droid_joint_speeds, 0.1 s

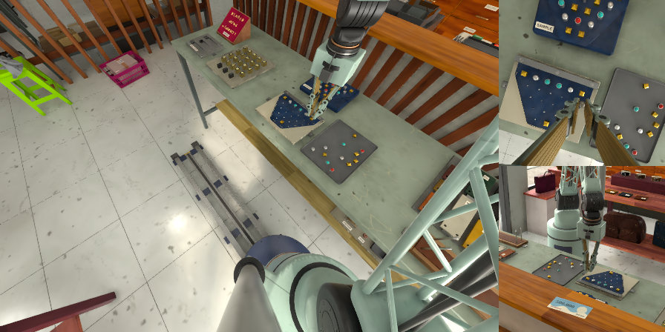R joints -26 27 117 -2 37 36, 613 282 942, 0 -2 -100, -15 -99 2, 14. Torso joints 48. Camera 34 243 1457, 38 24 -89, 52 -85 0

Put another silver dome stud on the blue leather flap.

[-0.25, 0.18, -0.37, 0.03, 0.21, 0.51, 1.00, 0.000]
